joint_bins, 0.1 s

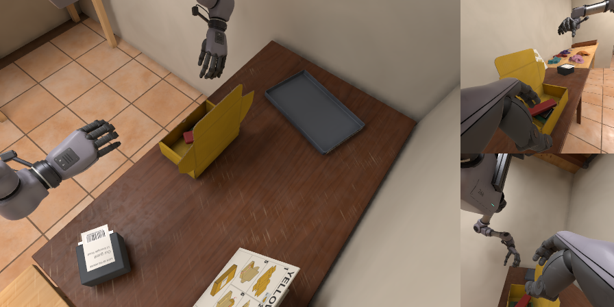R joints -6 58 110 139 -77 -58, 322 -244 1147, -30 71 -64, 31 70 64, 40, tips 15 19 125, 23 75 126, 5 74 125, -13 74 122, -34 75 109. L joints -43 37 138 64 -47 -17, 236 193 995, -10 -46 -88, -81 55 -20, 62, tips 15 -8 125, 24 -86 126, 5 -85 125, -14 -85 122, -36 -86 110. Torso joints 693. Base. Camera 801 -339 1769, -29 39 -87, 74 67 5

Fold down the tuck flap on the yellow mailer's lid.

129 128 127 128 127 128 106 128 128 128 128 128 128 128 128 128 128 128 128 128 128 128 129 126 128 128 126 128 167 128 128 128 128 128 128 128 128 128 128 128 128 128 128 128 128 122 136 132
